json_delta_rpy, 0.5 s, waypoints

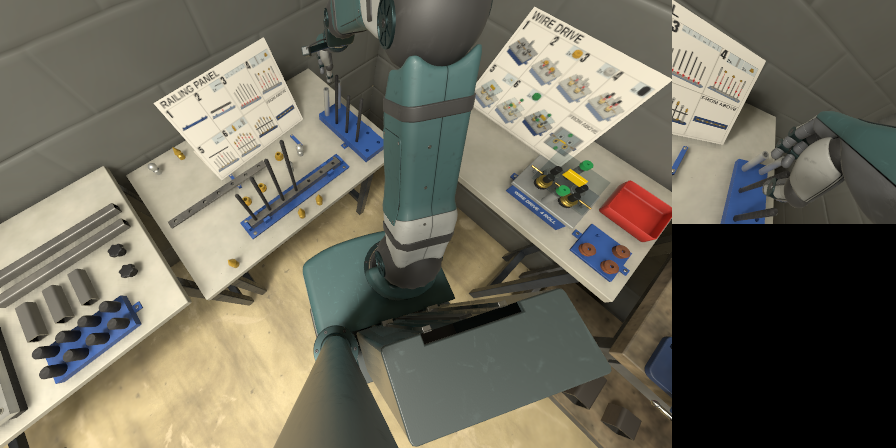R 659 -9 294, 0 -1 -100, 100 -2 0, 27, tips 15 24 125, 26 66 127, 6 66 126. Base. Camera -6 157 814, 35 -10 -93, -28 -96 0

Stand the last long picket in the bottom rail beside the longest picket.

{"arm": {"position": {"x": 36.8, "y": -41.6, "z": -11.5}, "rotation": {"roll": 0.6, "pitch": 0.3, "yaw": -4.5}, "grip": 0.48, "thumb": {"thumb_x": 0.2, "thumb_y": -7.4, "thumb_z": 0.0}, "index": {"index_x": -1.7, "index_y": 10.0, "index_z": -1.1}, "middle": {"middle_x": 0.1, "middle_y": 11.4, "middle_z": -0.4}}, "base": {"forward": -0.1, "left": 0.0, "turn_left": 0.0}}
